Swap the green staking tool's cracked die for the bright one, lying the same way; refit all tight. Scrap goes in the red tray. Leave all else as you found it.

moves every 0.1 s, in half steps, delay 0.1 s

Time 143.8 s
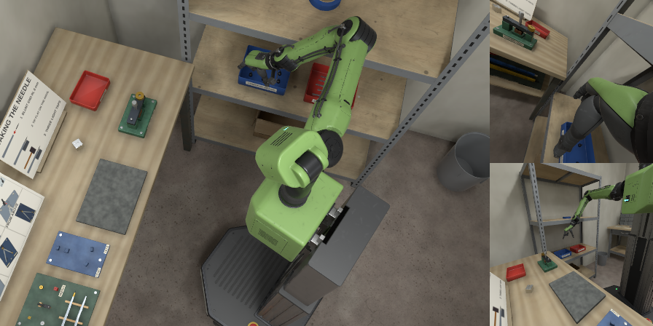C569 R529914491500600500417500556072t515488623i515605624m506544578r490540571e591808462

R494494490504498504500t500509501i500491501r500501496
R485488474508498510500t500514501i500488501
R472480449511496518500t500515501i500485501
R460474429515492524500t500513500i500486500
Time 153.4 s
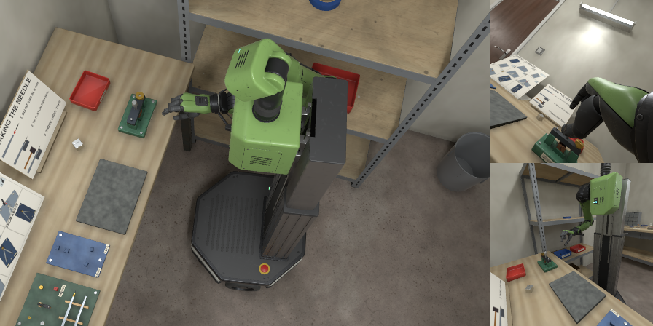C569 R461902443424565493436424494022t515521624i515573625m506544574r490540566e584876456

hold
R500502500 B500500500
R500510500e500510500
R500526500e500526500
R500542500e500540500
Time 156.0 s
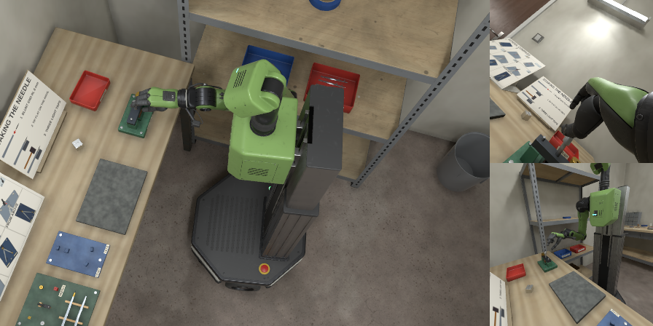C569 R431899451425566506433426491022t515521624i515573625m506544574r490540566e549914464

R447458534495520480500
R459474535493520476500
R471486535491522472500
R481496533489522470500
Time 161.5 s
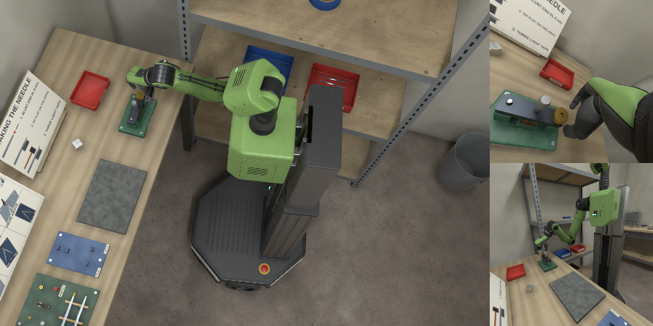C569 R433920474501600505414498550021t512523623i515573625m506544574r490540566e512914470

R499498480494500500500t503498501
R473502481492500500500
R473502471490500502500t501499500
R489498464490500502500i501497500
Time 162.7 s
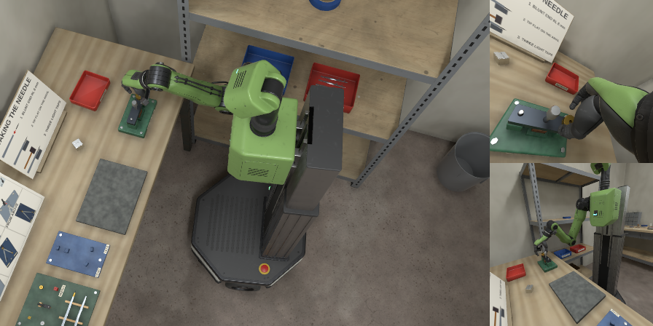C569 R429920472500600502413499550027t519516625i515572625m506544574r490540566e509915468

R503502532508500498500t493507499
R532500499t496509499
R563498468496500500500t499508499
R543498465494500500500t502500500
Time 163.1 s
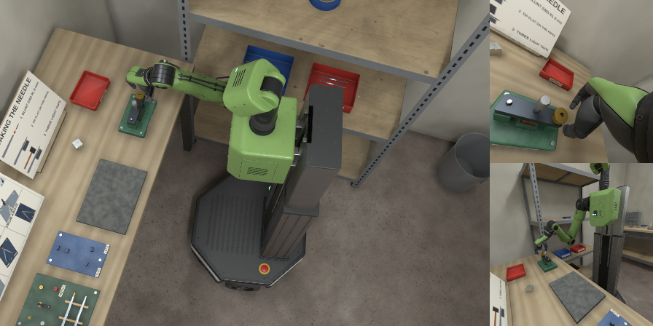C569 R433920474501600505413498550021t512523624i515572625m506544574r490540566e512914470

R499498478494500502500t502497500
R473502481492500500500t502497500
R475502473490500500500
R489500464490500500500i501497500
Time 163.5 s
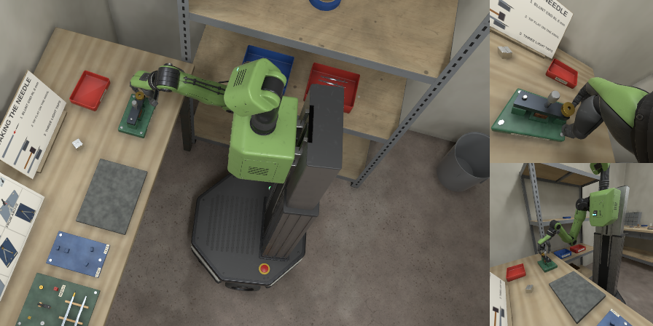C569 R433920468501600499414501551024t515521624i514577625m506544574r490540566e512916465

R497498466490498502500i501495500
R468500497498498502500i501492500
R439500530504500500500i501491500
R459500535506500500500i500497500
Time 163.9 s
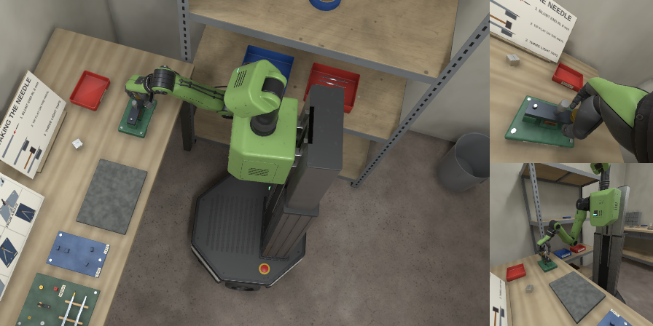C569 R429920466500600496413502550022t515521624i515572625m506544574r490540566e510916462

R501500522506500500500i500501500
R525500519508500500500
R525500527510500498500t495503500
R511502534510498498500t493505500
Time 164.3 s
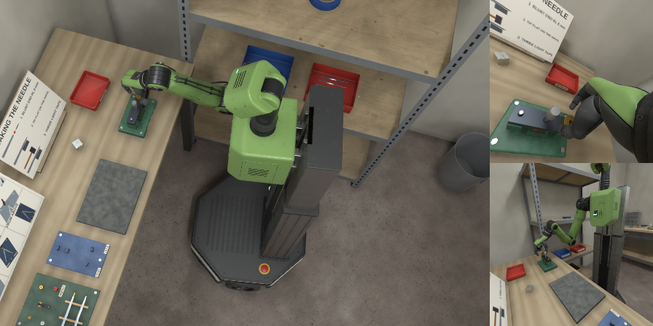C569 R428919471500600501414499550026t520517625i515572626m506544574r490540566e508915466

R503502532510498498500t493507500
R532502501502500500500t495509499
R563498468496500500500t498507499
R543498463494500500500t502500500
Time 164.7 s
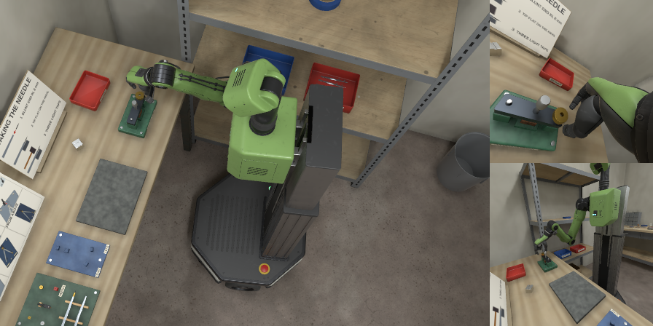C569 R435920473501600505414498550020t512523624i515572626m506544574r490540566e515915470

R499498478494500500500t503498500
R473502481492500500500t503497500
R473500473490500502500
R489498464490500502500
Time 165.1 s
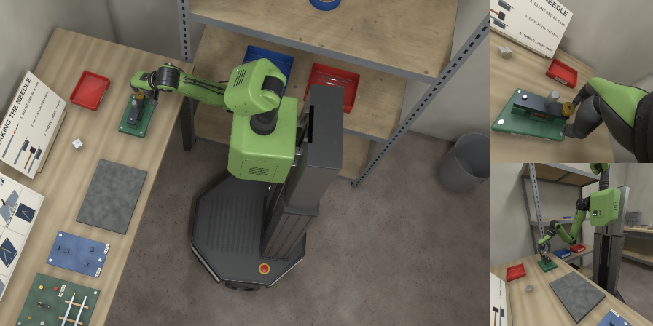C569 R433920468500600499414501550024t515521624i514577626m506544574r490540566e512916466

R497498466490498500500i501495499
R468500497498498500500i501493499
R437502530504500500500i501492499
R459502535506500500500i500497500
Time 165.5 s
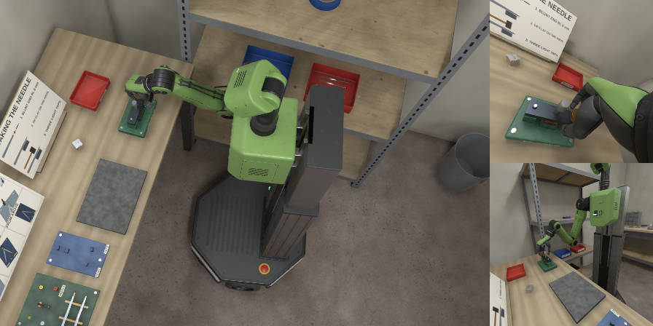C569 R429919466500600496413502550023t515521624i515573625m506544574r490540566e510916462

R503500520506500500500i499500500
R527498519508500500500i499502500
R525500527510500498500t495503500
R509502534510498498500t493504500
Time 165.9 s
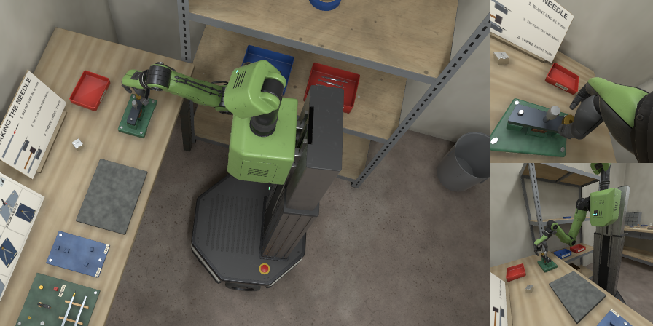C569 R429919472501600502414499550027t519516625i515573625m506544574r490540566e509915468

R495502534510498498500t493507499
R493500524506500500500t495508499
Rt498508499
Rt501501500
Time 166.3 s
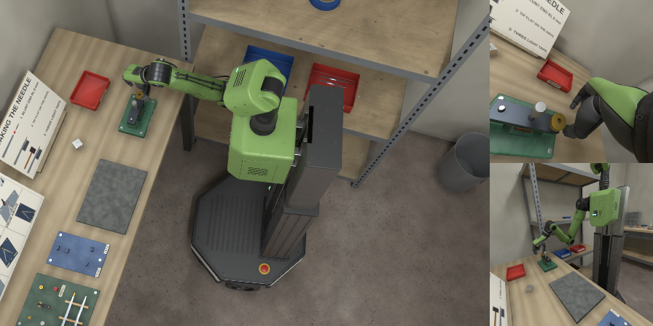C569 R428920477501600507414497550021t512522624i515573625m506544574r490540566e509913471

Rt503498500
R506500496
R537500477496500500500
R565498458494500500500
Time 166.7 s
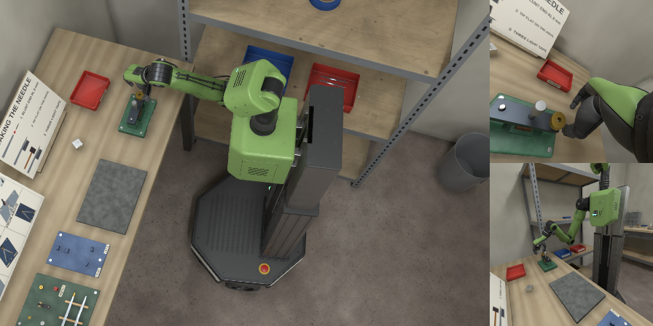C569 R431919475501600506414498550022t514521624i515573625m506544574r490540566e512914471

R543498463492500500500
R497498478494500500500
R473502481492500500500
R475502473490500502500i501498500
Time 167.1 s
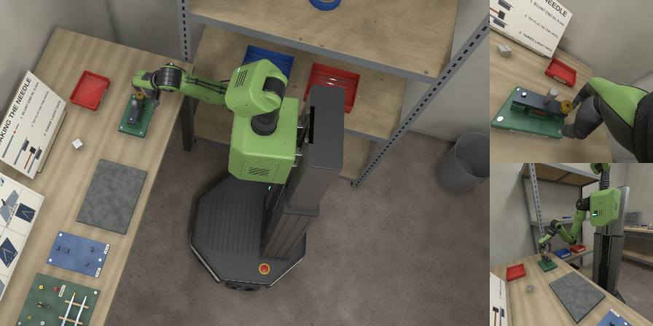C569 R435919469500600501414500550024t515521624i514576625m506544574r490540566e513916467

R491500464490500502500i502496500
R497498468490498500500
R466500499498498500500i502492500
R437502530504500500500i501491500
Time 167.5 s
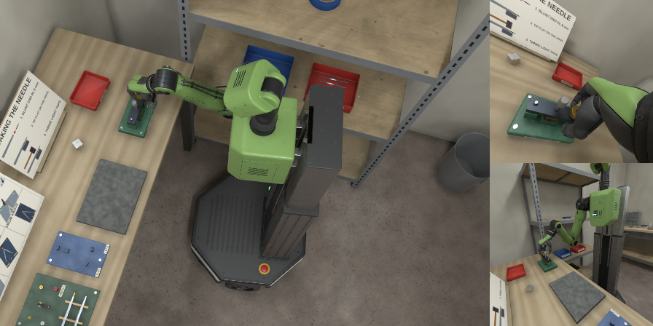C569 R431919465500600496413502550023t515521624i516574625m506544574r490540566e509916462

R459500533506500500500i500497500
R501500520506500500500i499501500
R525498519508500500500i499502500
R525500529510500498500i499502500
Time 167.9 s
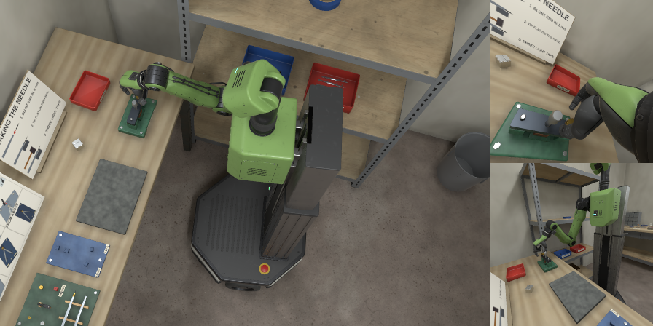C569 R428919470500600500414500550025t520518624i515572626m506544574r490540566e508915466

R509502534510498498500t493504500
R503502532510498498500t493507500
R532500501504500500500t495509500
R563498468496500500500t498508499
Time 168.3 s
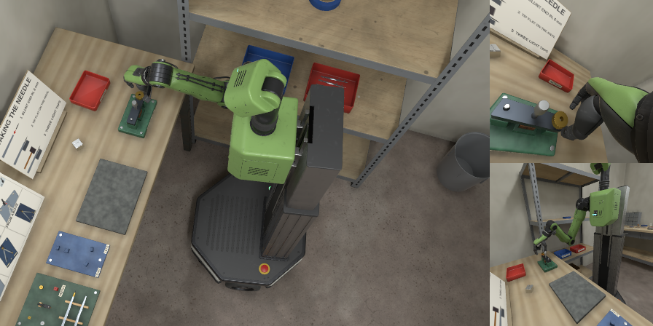C569 R431919475501600506413498550022t513521625i515573626m506544574r490540566e512914470

R543498463492500500500t501501500
R499498478494500500500t503498500
R473502481492500500500t503497500
R473500473490500502500
